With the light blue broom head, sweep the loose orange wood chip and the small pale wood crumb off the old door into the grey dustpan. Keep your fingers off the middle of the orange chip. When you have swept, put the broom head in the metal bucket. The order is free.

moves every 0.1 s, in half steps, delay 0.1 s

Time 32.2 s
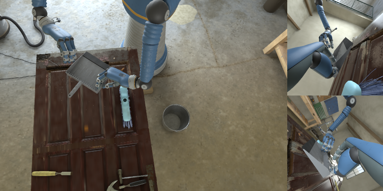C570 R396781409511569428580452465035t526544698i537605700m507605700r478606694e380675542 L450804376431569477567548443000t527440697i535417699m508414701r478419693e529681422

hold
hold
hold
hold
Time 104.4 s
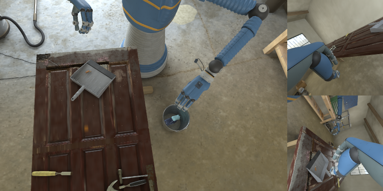C570 R416765456485576437589482457040t527542698i537607700m508608700r478609694e370674605 L582806349477593471563536569032t526454698i537396699m507396699r478395694e687723468

L493490503498504500500e490478484
L492490503e490480482
L492494503498502500500e487478480
L493488503496504499500e488470482
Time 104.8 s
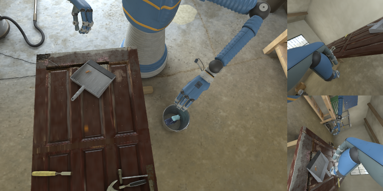C570 R416765456485576437589482457040t527542698i537607700m508608700r478609694e370674605 L581805349477593471564537567032t526454698i537396699m507396699r478395694e686719467

L497490504e487464482
L497488504e485460480
L493490503498502500500e483462477
L487490504498504500500e478460472
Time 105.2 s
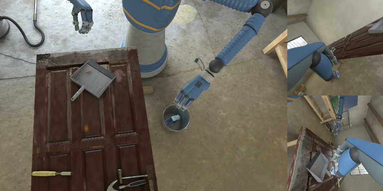C570 R416765456485576437589482457040t527542698i537607700m508608700r478609694e370674605 L580804349477593470565538566032t526454698i537396699m507396699r478395694e685712465

L486490502498506500500e476462474
L487490504498504500500e476460472
L487488504498504500500e476458474
L487490506496506499500e472456472
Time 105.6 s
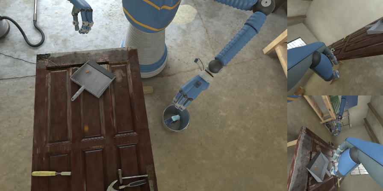C570 R416765456485576437589482457040t527542698i537607700m508608700r478609694e370674605 L578803349476592469567538563032t526454698i537396699m507396699r478395694e681704462

L483492506e472462470
L483492506496506499500e474470474
L483490506498504500500e477478476
L485490506498506498500
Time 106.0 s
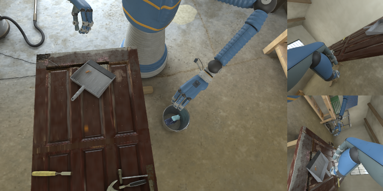C570 R416765456485576437589482457040t527542698i537607700m508608700r478609694e370674605 L576801349476592469570539560032t526454698i537396699m507396699r478395694e677696458

L485488506498504500500
L485492506498506500500
L485492508498506500500
L487490506496506499500
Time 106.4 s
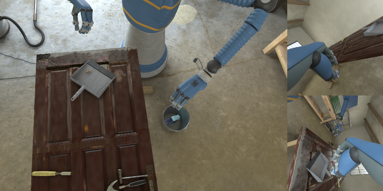C570 R416765456485576437589482457040t527542698i537607700m508608700r478609694e370674605 L573800349475592468572539558032t526454698i537396699m507396699r478395694e674692456

L485490506
L485490506496504499500e499514492
L487490504498504500500e494506489
L487490506498506500500e490500486
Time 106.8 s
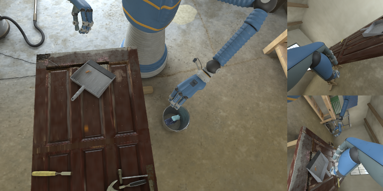C570 R416765456485576437589482458040t527542698i537607700m508608700r478609694e370674605 L571799349475591467574540555032t526454698i537396699m507396699r478395694e673691455

L481490505496506499500e488500484
L452484511492516499500e482502473
L419476516486526496500e473508462
L420478519486526496500e479520465
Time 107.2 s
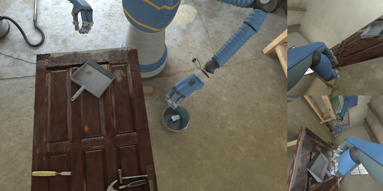C570 R416765456485576437589482457040t527542698i537607700m508608700r478609694e370674605 L567798350474591467576541550032t526454698i537396699m507396699r478395694e671690453

L447486514492518497500e493528479
L474494510496510499500e504536488
L485494508498506502500e507538491
L485494508496506501500e507540491
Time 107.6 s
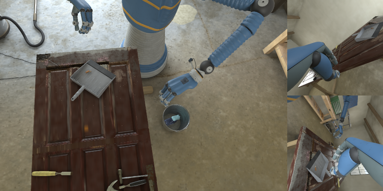C570 R416765456485576437589482458040t527542698i537607700m508608700r478609694e370674605 L555796352472590465584540537032t526454698i537396699m507396699r478395694e670693450

L483494508e505540491
L483496506496504501500e503538490
L481494505498504502500e505536493
L483494508498506500500e501534490
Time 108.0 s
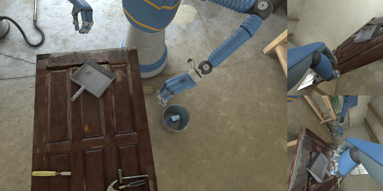C570 R416765456485576437589482457040t527542698i537607700m508608700r478609694e370674605 L552795352471589464584542534032t526454698i537396699m507396699r478395694e672699449

L483494508496506499500e501534490
L483496508496506499500e501534490
L483494506e503536492
L483494506498504500500e499536490
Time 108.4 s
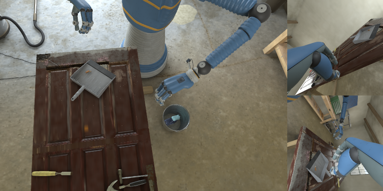C570 R416765456485576437589482457040t527542698i537607700m508608700r478609694e370674605 L549795353470588464586542530032t526454698i537396699m507396699r478395694e672703449

L485496508498506500500e501536492
L480496509496508499500e499540490
L468498511494510499500e498558486
L454500513492512499500e493572481
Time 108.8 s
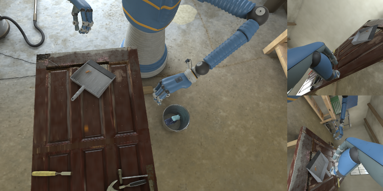C570 R416765456485576437589482458040t527542698i537607700m508608700r478609694e370674605 L546795353469588464587542527032t526454698i537396699m507396699r478395694e673708448

L447502514492512499500
L445502514492512499500
L431502518492516499500
L409506525488522498500
